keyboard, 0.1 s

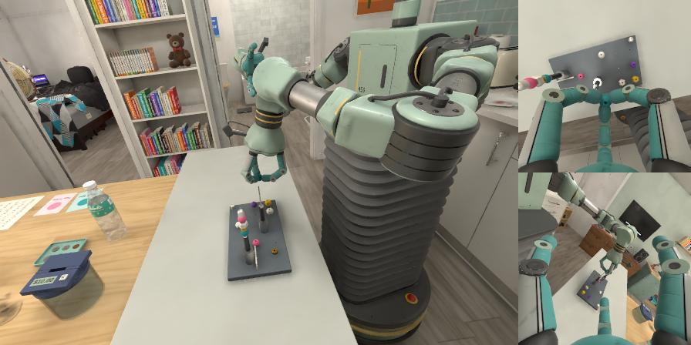R 7 114 837, 35 7 -94, -93 -13 -35, 142, tips 0 -82 147, 71 41 147, -71 41 147. L -36 322 509, -24 97 3, -34 -11 93, 13, tips 0 15 132, 12 -6 132, -12 -7 132. Base. Camera 492, -5 51 86, 99 11 0

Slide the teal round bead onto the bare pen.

L> d1 r1 s1 x13 thumb 0 1 1 index 1 -1 1 middle -1 -1 1
